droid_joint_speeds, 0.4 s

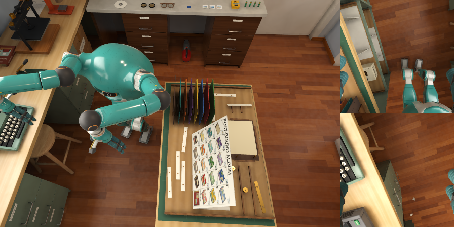R joints 164 -3 107 80 59 109 44, 513 -243 1115, 0 0 -100, 0 100 0, 126, tips 0 -75 146, 12 74 147, -12 74 147. L joints 160 71 -99 81 -56 108 -46, 506 228 1122, 0 0 -100, 0 -100 0, 126, tips 0 75 145, 12 -74 147, -12 -74 147. Torso joints 346. Base. Camera 725 592 2002, -45 -15 -88, -31 95 0

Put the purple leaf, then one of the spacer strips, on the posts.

[0.00, 0.00, 0.00, 0.00, 0.00, 0.00, 0.00, 0.00, 0.000, 0.000, 0.000, 0.000, 0.000, 0.000, 0.000, 0.000, 0.000, -0.07, 0.15, -0.02, 0.12, -0.07, -0.06, 0.00, 0.17, 0.000, -0.037, 0.001, 0.000, 0.041, 0.001, 0.000, 0.041, 0.001, 0.000, 0.001, 0.000, 0.000]
